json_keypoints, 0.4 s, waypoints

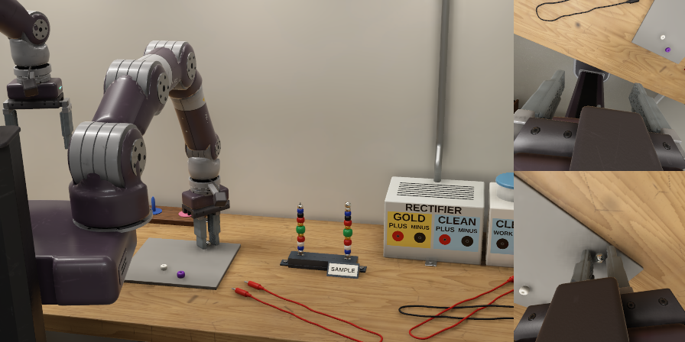R 517 -302 21, 0 0 -100, 59 -81 0, 22. L 351 -4 316, 0 0 -100, 0 -100 0, 94. Base. Camera -1230 -461 823, 94 2 -34, 1 -100 -3
{"right": {"points": [516.6, -302.3, 141.0, 504.5, -284.8, 21.0, 529.5, -319.0, 20.9]}, "left": {"points": [351.0, -3.7, 436.3, 350.8, -60.5, 316.2, 350.8, 53.5, 316.4]}, "base": [0.0, 0.0, 0.000]}

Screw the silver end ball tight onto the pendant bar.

{"right": {"points": [516.5, -302.2, 141.0, 505.3, -286.0, 21.0, 528.6, -317.8, 21.0]}, "left": {"points": [350.5, -3.5, 436.4, 350.4, -60.3, 316.3, 350.4, 53.7, 316.5]}, "base": [0.2, -0.3, 0.000]}
